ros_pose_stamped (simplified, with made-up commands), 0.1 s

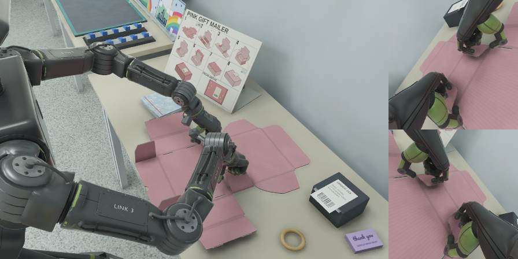R 574 -77 834, -13 -5 -99, 91 38 -14, 25, tips 16 19 106, 17 75 108, 6 44 74, -10 40 66, -21 39 60. L 580 82 835, -13 6 -99, -87 47 15, 25, tips 16 -19 106, 16 -75 107, 6 -44 74, -10 -40 66, -21 -39 59. Base. Camera 149 -746 1733, 32 68 -66, 90 -43 -1
right_pose: {position: {x: 0.5737, y: -0.0767, z: 0.8342}, orientation: {x: -0.553, y: -0.830, z: 0.057, w: 0.041}}
right_gripper: {position: 0.0250}
right_thumb: {thumb_x: 0.0164, thumb_y: 0.0194, thumb_z: 0.1061}
right_index: {index_x: 0.0165, index_y: 0.0749, index_z: 0.1077}
right_middle: {middle_x: 0.0061, middle_y: 0.0440, middle_z: 0.0742}
right_ring: {ring_x: -0.0099, ring_y: 0.0399, ring_z: 0.0659}
right_little: {little_x: -0.0213, little_y: 0.0394, little_z: 0.0596}
left_pose: {position: {x: 0.5799, y: 0.0820, z: 0.8345}, orientation: {x: 0.513, y: -0.855, z: -0.060, w: 0.041}}
left_gripper: {position: 0.0253}
left_thumb: {thumb_x: 0.0163, thumb_y: -0.0190, thumb_z: 0.1061}
left_index: {index_x: 0.0164, index_y: -0.0749, index_z: 0.1074}
left_middle: {middle_x: 0.0062, middle_y: -0.0439, middle_z: 0.0741}
left_ring: {ring_x: -0.0097, ring_y: -0.0400, ring_z: 0.0660}
left_little: {little_x: -0.0210, little_y: -0.0394, little_z: 0.0593}
base: {forward: 0.0000, left: 0.0000, turn_left: 0.000}

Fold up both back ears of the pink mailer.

right_pose: {position: {x: 0.5738, y: -0.0730, z: 0.8174}, orientation: {x: -0.555, y: -0.829, z: 0.057, w: 0.041}}
right_gripper: {position: 0.0252}
right_thumb: {thumb_x: 0.0163, thumb_y: 0.0201, thumb_z: 0.1062}
right_index: {index_x: 0.0164, index_y: 0.0753, index_z: 0.1078}
right_middle: {middle_x: 0.0060, middle_y: 0.0440, middle_z: 0.0742}
right_ring: {ring_x: -0.0099, ring_y: 0.0404, ring_z: 0.0660}
right_little: {little_x: -0.0208, little_y: 0.0394, little_z: 0.0597}
left_pose: {position: {x: 0.5791, y: 0.0779, z: 0.8179}, orientation: {x: 0.512, y: -0.856, z: -0.060, w: 0.042}}
left_gripper: {position: 0.0252}
left_thumb: {thumb_x: 0.0168, thumb_y: -0.0191, thumb_z: 0.1062}
left_index: {index_x: 0.0165, index_y: -0.0752, index_z: 0.1075}
left_middle: {middle_x: 0.0061, middle_y: -0.0440, middle_z: 0.0741}
left_ring: {ring_x: -0.0105, ring_y: -0.0401, ring_z: 0.0664}
left_little: {little_x: -0.0207, little_y: -0.0394, little_z: 0.0594}
base: {forward: 0.0001, left: 0.0000, turn_left: 0.000}
